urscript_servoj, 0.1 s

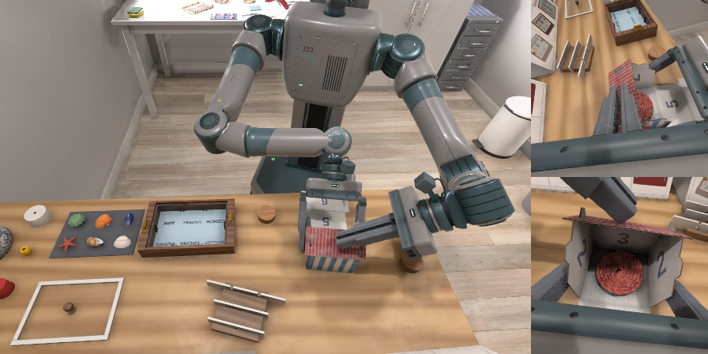R joints 76 5 -80 101 -152 91 77, 692 133 18, 75 15 -64, 20 -98 0, 125. L joints 63 31 -30 84 92 -90 142, 721 151 112, 16 -75 -64, -98 -20 -1, 6. Torso joints 497. Base. Camera 1070 66 667, -64 -17 -75, -28 96 2
servoj([1.3188, 0.0793, -1.4026, 1.7679, -2.6601, 1.5965, 1.3398]) # right
rq_move(5) # right
servoj([1.1057, 0.5496, -0.5250, 1.4609, 1.5983, -1.5701, 2.4729]) # left
rq_move(243) # left
set_torso([0.497])
set_base([0.000, 0.000, 0.0000])

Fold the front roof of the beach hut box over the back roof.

servoj([1.3427, 0.0886, -1.4239, 1.8620, -2.6365, 1.6626, 1.4038]) # right
servoj([1.1035, 0.5490, -0.5274, 1.4591, 1.5958, -1.5706, 2.4708]) # left
rq_move(239) # left
set_base([0.000, 0.000, 0.0002])
